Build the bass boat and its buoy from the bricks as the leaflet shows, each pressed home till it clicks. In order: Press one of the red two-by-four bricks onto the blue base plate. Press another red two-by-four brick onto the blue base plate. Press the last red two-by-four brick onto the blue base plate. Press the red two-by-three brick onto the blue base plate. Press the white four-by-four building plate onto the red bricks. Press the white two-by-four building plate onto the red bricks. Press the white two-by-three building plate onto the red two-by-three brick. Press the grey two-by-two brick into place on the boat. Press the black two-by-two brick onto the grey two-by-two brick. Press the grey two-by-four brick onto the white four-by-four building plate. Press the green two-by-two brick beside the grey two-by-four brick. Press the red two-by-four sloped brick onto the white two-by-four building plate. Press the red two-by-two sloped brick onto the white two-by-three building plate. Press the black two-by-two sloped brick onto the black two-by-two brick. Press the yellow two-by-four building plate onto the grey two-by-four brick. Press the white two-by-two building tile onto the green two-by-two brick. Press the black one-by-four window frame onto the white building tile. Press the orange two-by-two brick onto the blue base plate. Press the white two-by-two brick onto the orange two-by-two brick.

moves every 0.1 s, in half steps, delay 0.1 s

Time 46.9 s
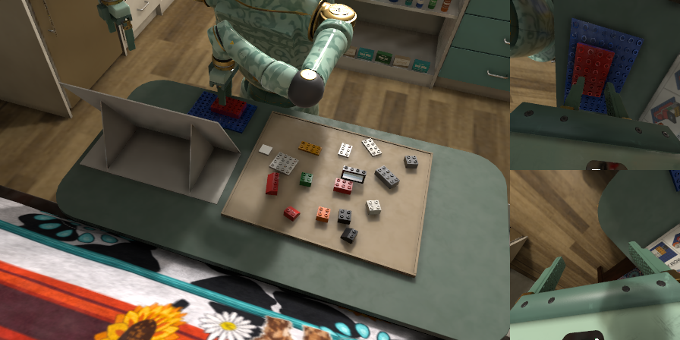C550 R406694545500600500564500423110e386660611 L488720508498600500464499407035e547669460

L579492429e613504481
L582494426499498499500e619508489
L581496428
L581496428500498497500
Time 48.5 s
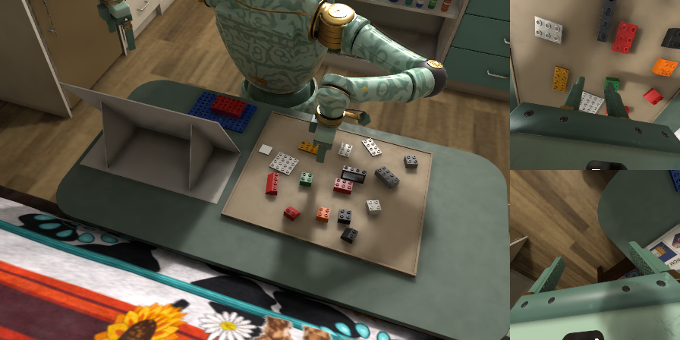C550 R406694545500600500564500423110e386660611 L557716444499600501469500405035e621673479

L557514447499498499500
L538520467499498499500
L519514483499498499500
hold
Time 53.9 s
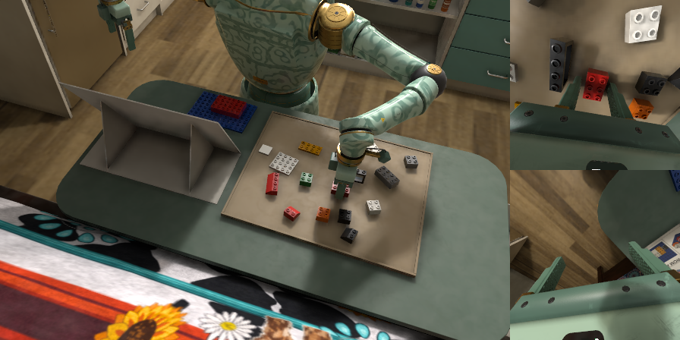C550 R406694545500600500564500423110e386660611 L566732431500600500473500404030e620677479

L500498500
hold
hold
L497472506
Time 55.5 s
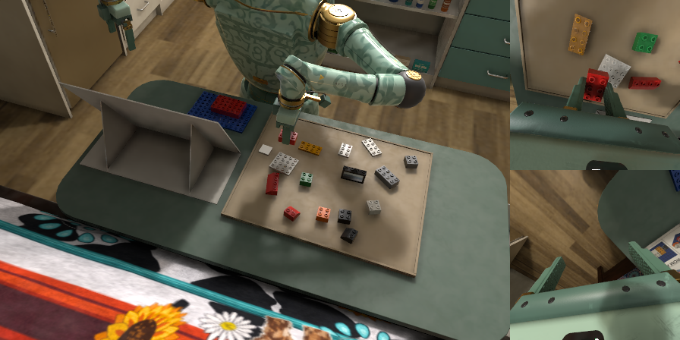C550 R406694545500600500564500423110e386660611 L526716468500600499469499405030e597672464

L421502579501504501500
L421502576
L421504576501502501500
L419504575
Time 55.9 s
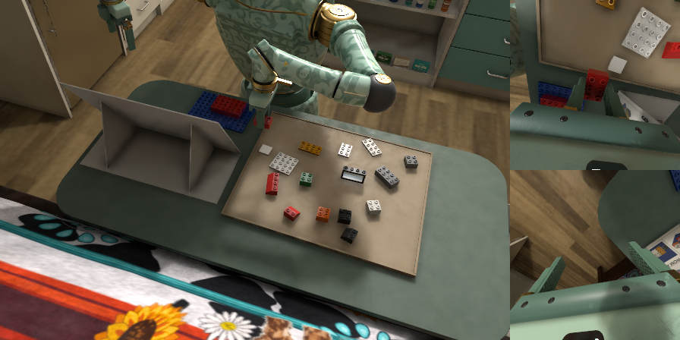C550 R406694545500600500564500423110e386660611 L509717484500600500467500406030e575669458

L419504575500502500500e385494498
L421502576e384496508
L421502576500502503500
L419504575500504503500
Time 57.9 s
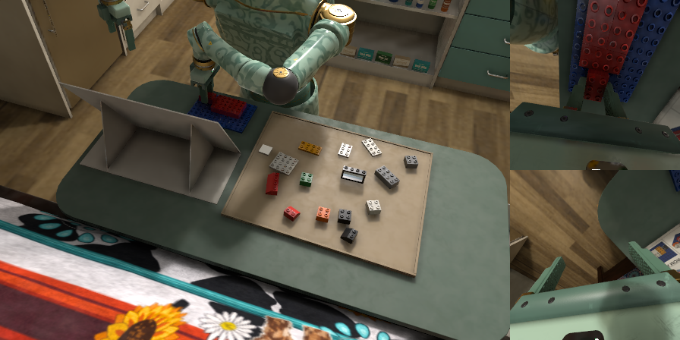C550 R406694545500600500564500423110e386660611 L470730521499600502463501407030e523676471

L501512501
L501506501
hold
hold
L500508500
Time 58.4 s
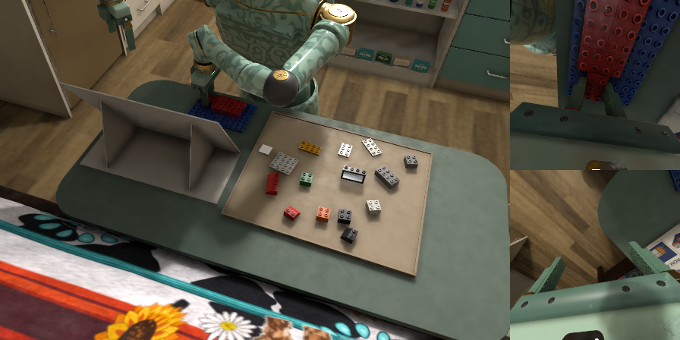C550 R406694545500600500564500423110e386660611 L470731520499600501463501407030e523677471

L500516500
L500520500
L500520500
L500518500
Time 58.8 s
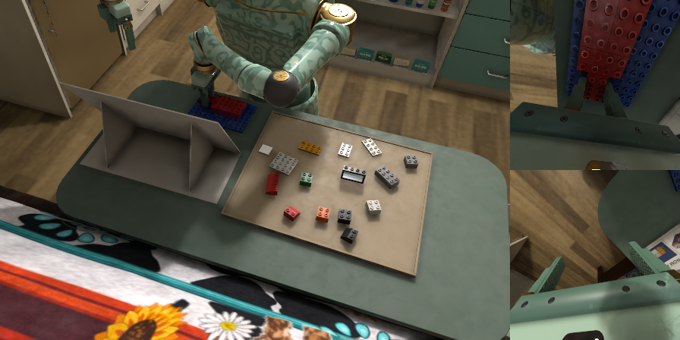C550 R407694546500600500564500423110e386660611 L470732520499600501463501407030e523678471

hold
L500510500
L500504500e503510500
L500502500
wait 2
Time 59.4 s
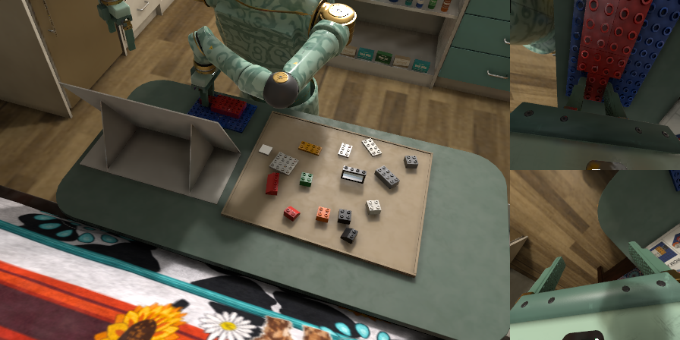C550 R406694545500600500564500423110e386660611 L470732520499600501463501407030e523678471

L501502501500500500512
hold
hold
hold
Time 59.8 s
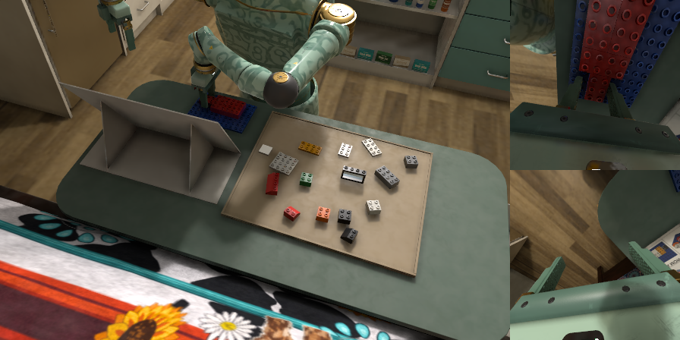C550 R406694545500600500564500423110e386660611 L470732520499600502463501407042e523679471

L500494500
L503472497
L511448488500502500530
L533444465
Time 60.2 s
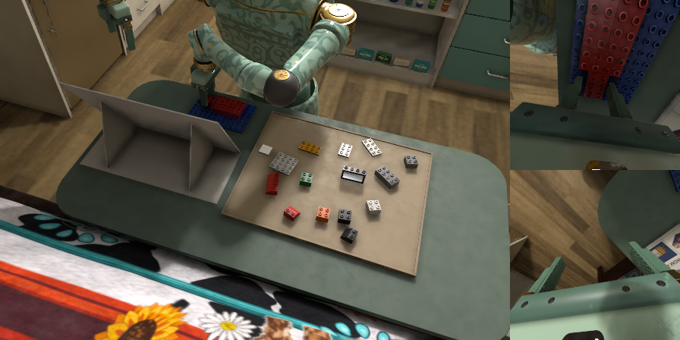C550 R406694545500600500564500423110e386660611 L471727519499600501463501407057e525674470

L555454440500504500500
L568470424501506499500e593492456
L574486421501506499500e603506460
L575496419500504497500e603510468
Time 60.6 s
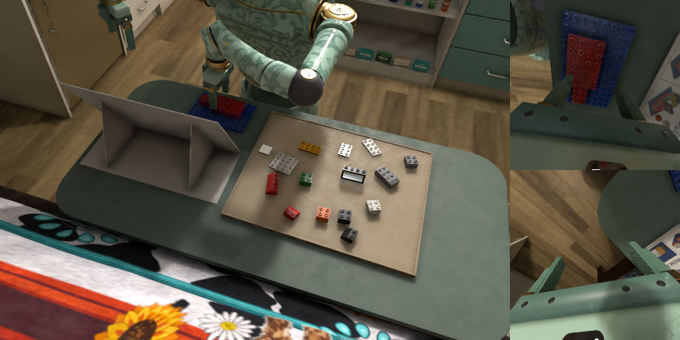C550 R406694545500600500564500423110e386660611 L484720504498600502459501409072e543671461

L576498418499504499500e606512477
L576500418499506499500e609514485
L576500418499506499500e609514494
L576500418499506499500e603512502
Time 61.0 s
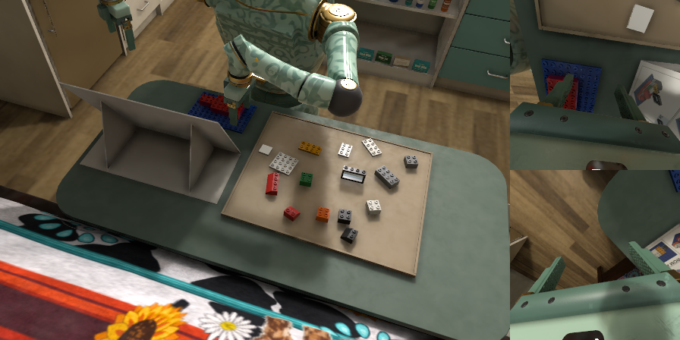C550 R406694545500600500564500423110e386660611 L500720486498600501456500410072e567674457

L575500417499506499500e602512509
L575500417500504497500e596512515
L576502418500504497500
L573506418499506499500
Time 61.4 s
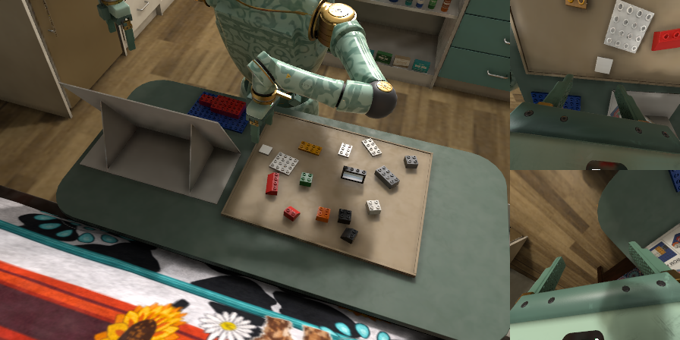C550 R406694545500600500564500423110e386660611 L517720469499600501452501412072e588676461

L569510422497506500500
L554518441499504499500
L536522463499504499500
L517516483
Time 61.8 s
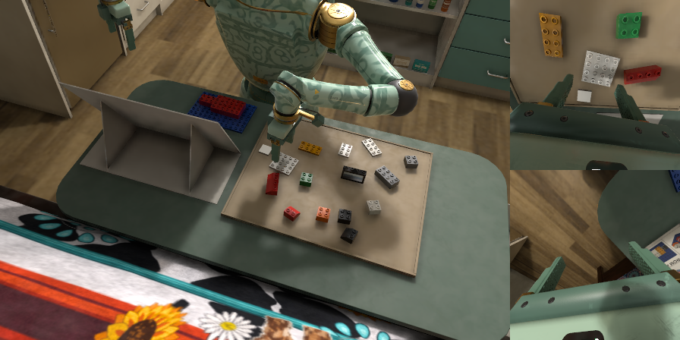C550 R406694545500600500564500423110e386660611 L529723456499600501449500414072e600679465

L506504494
hold
hold
L499512499
L497524497500498500500
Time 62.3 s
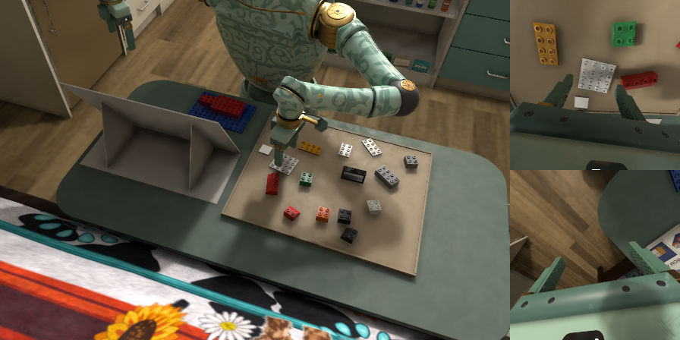C550 R406694545500600500564500423110e386660611 L529724455500600500449500414072e600680465

L497532497
L499532499
L500524500
L501516501
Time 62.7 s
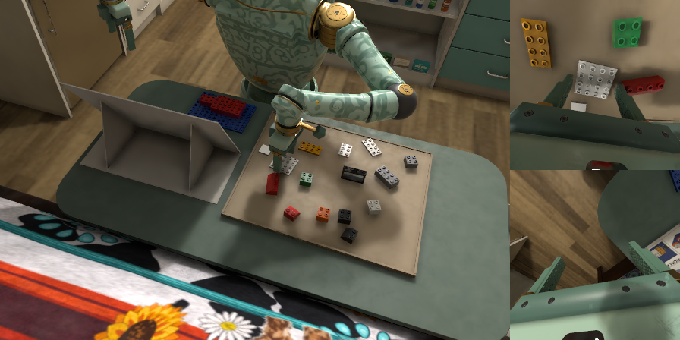C550 R406694545500600500564500423110e386660611 L529731454500600500450500414072e600684466

hold
L500502500
hold
L500500503500500500460
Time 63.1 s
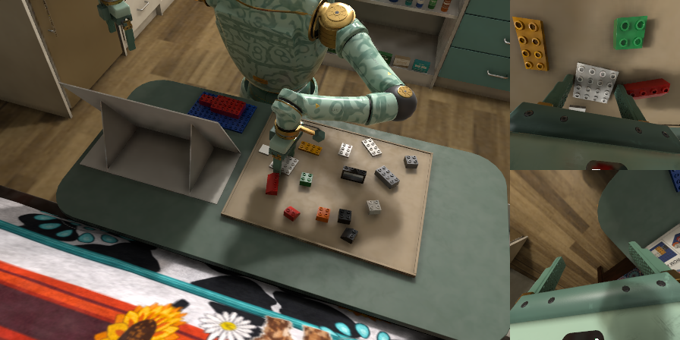C550 R406694545500600500564500423110e386660611 L529733454500600500450500414072e600684466

L500498503500500500460
L501498501500500500460
L500498500500500500490
L500500500500500500490
L500500500500500500490
hold
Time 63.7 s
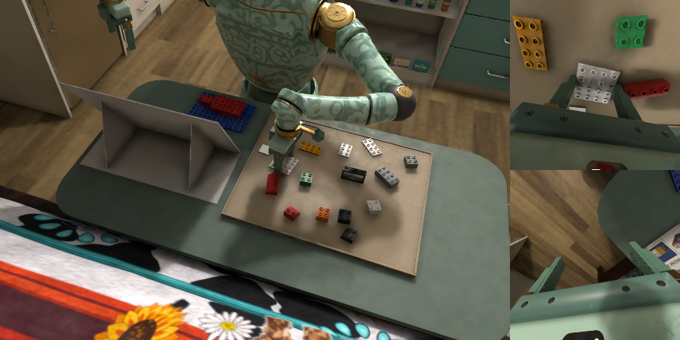C550 R406694545500600500564500423110e386660611 L529733454500600500450500414063e600684466

L501498501
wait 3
L500472503
L494446509
L479440533500498500500
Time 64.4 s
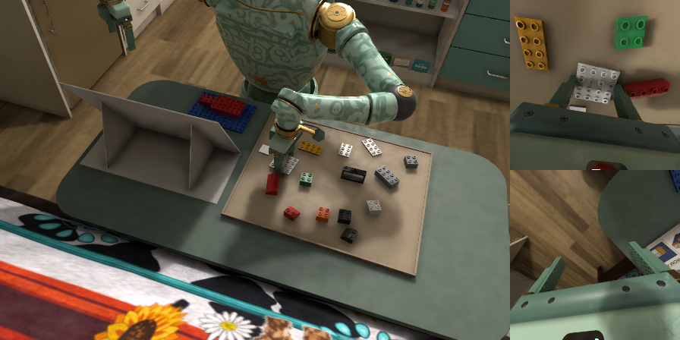C550 R406694545500600500564500423110e386660611 L529729454500600500450500414063e599681465

L463450561500494500500
L452466579500494500500
L446482587500494500500
L444494590501494499500
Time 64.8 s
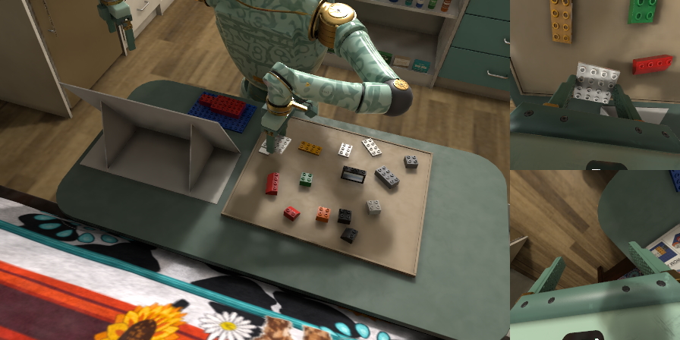C550 R406694545500600500564500423110e386660611 L520720467499600499453499412063e589675461

L444498590501494499500
L444500590501494501500
L444500590501494501500e406492490
L444502590501494501500e397492498
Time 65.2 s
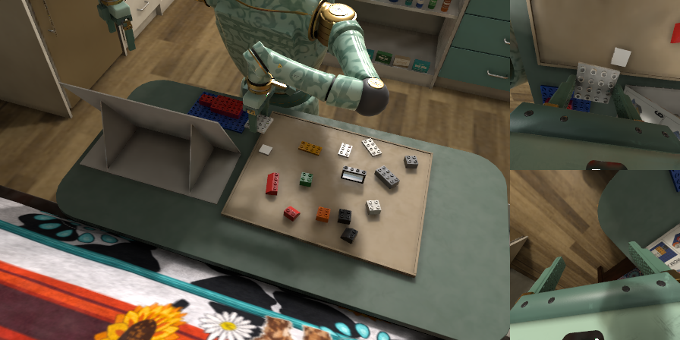C550 R406694545500600500564500423110e386660611 L507719487500600500457500410063e570672457

L442504589500494500500e394490503
L445508586501494501500
L451514580500494503500
L463522559500496503500
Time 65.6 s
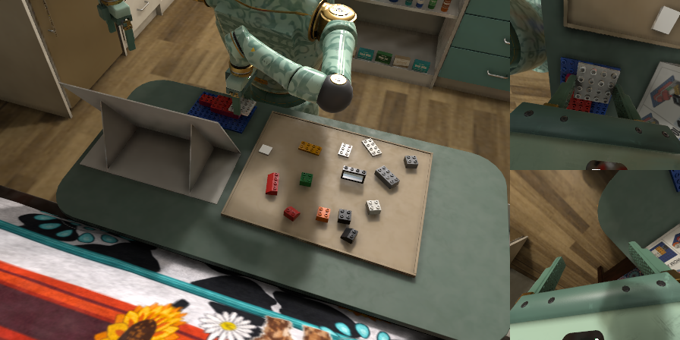C550 R406694545500600500564500423110e386660611 L495721506500600500461500408063e547670460

L475526537501496501500
L489518517
L497506506
hold
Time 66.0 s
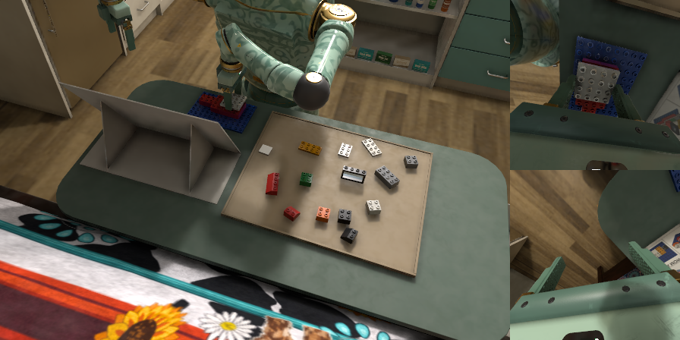C550 R406694545500600500564500423110e386660611 L490725512500600500463500407063e542672461

hold
L499502499
L497506494500500503500
L499508496
